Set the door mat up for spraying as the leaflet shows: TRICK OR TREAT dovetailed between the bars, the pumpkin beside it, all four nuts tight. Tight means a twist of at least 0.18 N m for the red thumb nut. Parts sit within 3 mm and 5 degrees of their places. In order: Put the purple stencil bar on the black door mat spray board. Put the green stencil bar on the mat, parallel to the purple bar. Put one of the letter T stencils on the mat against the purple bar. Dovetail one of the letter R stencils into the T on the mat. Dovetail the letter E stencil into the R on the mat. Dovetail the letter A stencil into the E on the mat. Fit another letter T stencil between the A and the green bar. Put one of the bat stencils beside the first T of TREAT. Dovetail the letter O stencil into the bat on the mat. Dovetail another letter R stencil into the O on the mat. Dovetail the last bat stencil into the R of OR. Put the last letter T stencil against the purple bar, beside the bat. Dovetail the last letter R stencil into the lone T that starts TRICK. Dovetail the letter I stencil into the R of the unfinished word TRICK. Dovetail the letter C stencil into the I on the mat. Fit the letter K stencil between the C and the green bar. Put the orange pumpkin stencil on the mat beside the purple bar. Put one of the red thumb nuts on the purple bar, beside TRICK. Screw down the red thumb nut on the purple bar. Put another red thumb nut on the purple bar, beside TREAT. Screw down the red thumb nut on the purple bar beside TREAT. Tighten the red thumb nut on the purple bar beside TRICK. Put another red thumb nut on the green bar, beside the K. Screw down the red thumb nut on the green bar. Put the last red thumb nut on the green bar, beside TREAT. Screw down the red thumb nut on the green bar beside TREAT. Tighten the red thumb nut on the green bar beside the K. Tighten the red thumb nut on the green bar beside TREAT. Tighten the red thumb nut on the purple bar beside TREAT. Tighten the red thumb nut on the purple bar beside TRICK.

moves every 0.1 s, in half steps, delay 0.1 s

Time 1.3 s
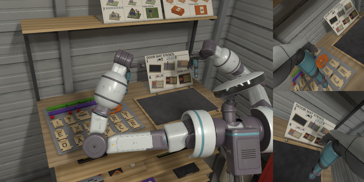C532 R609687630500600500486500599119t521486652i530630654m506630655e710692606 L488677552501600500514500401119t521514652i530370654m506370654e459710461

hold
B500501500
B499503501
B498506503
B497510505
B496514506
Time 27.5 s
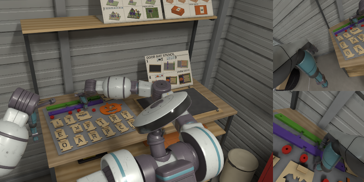C532 R417749597498600505453495588020t524530633i525587635m508554593e546689557 L389677447500600500566500425119t521514652i530370654m506370654e379700348

R500512500
R500512500
R500510500
R500500500
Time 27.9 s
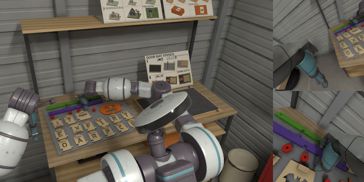C532 R417751597498600505453495588020t524530633i525587635m508554593e546690557 L389677447500600500566500425119t521514652i530370654m506370654e379700348

hold
hold
hold
hold
hold
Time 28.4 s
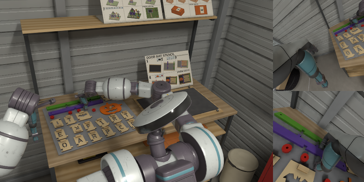C532 R417751597498600505453495588020t524530633i525587635m508554593e546690557 L389677447500600500566500425119t521514652i530370654m506370654e379700348

hold
R500502500t500502500i500499500
Rt500505500i501495500
hold
Ri501495500
Rt500499499i500498499
Rt501506497i501493497m500500497
Rt501512495i502487494m500499496
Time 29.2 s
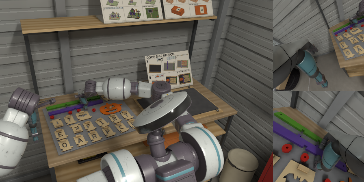C532 R417751597498600505453495588015t524533633i526583635m508554593e546690557 L389677447500600500566500425119t521514652i530370654m506370654e379700348

Rt501515495i502486494
R500496500t501516494i502485494m500500496
R500486500m500500496
R500472500i503485494m500500496
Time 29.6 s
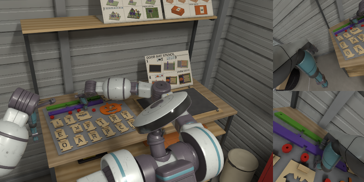C532 R417751597498600504453495588012t524534633i526581634m509554589e546690557 L389677447500600500566500425119t521514652i530370654m506370654e379700348

R500464500m500500496
R500466500
R500478500m500500496
hold
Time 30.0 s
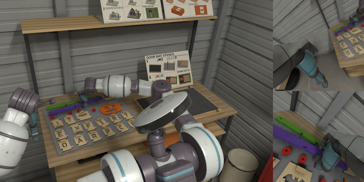C532 R417745597498600505453495588012t524535633i527581635m509554583e546688557 L389677447500600500566500425119t521514652i530370654m506370654e379700348

Rm500501497
hold
hold
Rm500501499
R500490500
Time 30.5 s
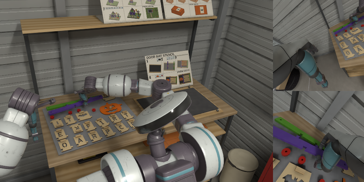C532 R417744597498600505453495588012t524535633i527581635m509555580e546687557 L389677447500600500566500425119t521514652i530370654m506370654e379700348

R502476499e502482499
R514460496e515474502
R533450492501504502500e535468507
R555458487501512502500
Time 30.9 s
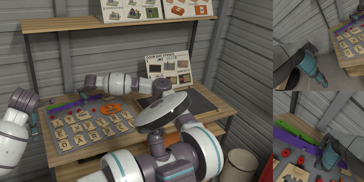C532 R418739597498600505453495588013t524535633i527581635m509556579e547684557 L389677447500600500566500425119t521514652i530370654m506370654e379700347

R577476481500522500500
R591492477497526499500
R600498476499528498500e573484512
R604498474499528498500e573482509
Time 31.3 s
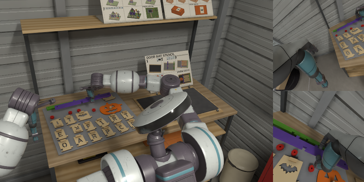C532 R434733593498600506465494594013t524535633i527581635m509556579e560680560 L389677447500600500566500425119t521514652i530370654m506370654e379701348

R605498473499528498500e570486507
R606498475498528497500t503516493e573490505
R606498475498526497500e569490502
R608500476498528497500e568494500
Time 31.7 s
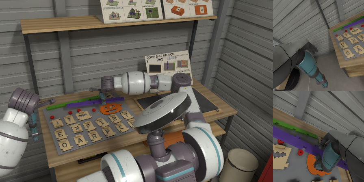C532 R456733587498600506486494599013t524535633i527581635m509556579e577677561 L389677447500600500566500425119t521514652i530370654m506370654e379701347

R609502478498528497500e567498499
R607498484498528497500e571496497
R609498487498528497500e573496493
R610500492499530498500e569498491
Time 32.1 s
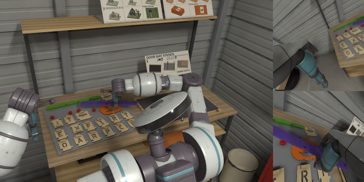C532 R479733582500600506506494600013t524535633i527581635m509556579e593676561 L389677447500600500566500425119t521514652i530370654m506370654e379701348

R608500497499530498500e568502489
R609500502498532497500e568488484
R610502508498534497500e569472479
R609500513498536497500e564462475
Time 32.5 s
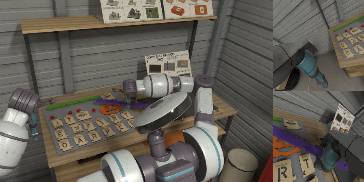C532 R503733581501600506528494596013t524535633i527581635m509556579e609675558 L389677447500600500566500425119t521514652i530370654m506370654e379701348

R608500516499536498500e565464472
R607500521499536498500e564486475
R606500524498536497500e564504478
R607504529498536497500e564514478
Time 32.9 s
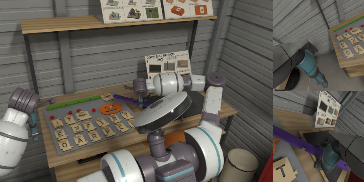C532 R526733584502600505552495585013t525535633i527581635m509556579e624670552 L389677447500600500566500425119t521514652i530370654m506370654e379700348

R606502531501534497500e564516475
R606502531501534497500e557516474
R605502530501534497500e556514473
R603500531501536497500e556518473
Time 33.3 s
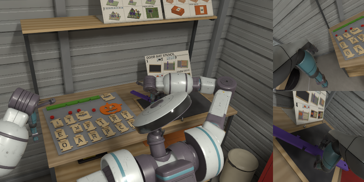C532 R549733590504600503572495569013t525535633i527581635m509556579e638673547 L389677447500600500566500425119t521514652i530370654m506370654e379701348

R606500531499536498500e552510470
R598504529499532498500e545496470
R583508524502528499500e534492475
R557516517502522499500e523498484
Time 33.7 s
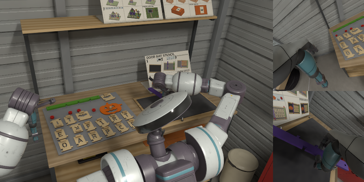C532 R572734597505600501587495549013t525535633i527581635m509556579e650675540 L389677447500600500566500425119t521514652i530370654m506370654e379700348

R530524510e512504493
R512524504e502504499
R503514501e498502501
Re498500501
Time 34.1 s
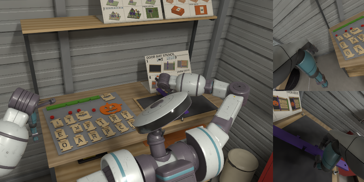C532 R580738599506600501591494540013t525535633i527581635m509556579e653675538 L389677447500600500566500425119t521514652i530370654m506370654e379700347

hold
R500498500
R499500498
R496504498503500501500
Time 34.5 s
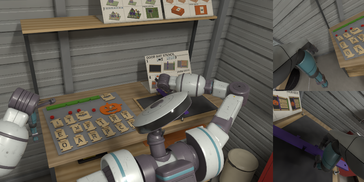C532 R580738599506600501591494541013t525535633i527581635m509556579e653675538 L389677447500600500566500425119t521514652i530370654m506370654e379700347

R494506494504500502500
R492508491505500504500
R489508490503500505500
R490508492503500505500
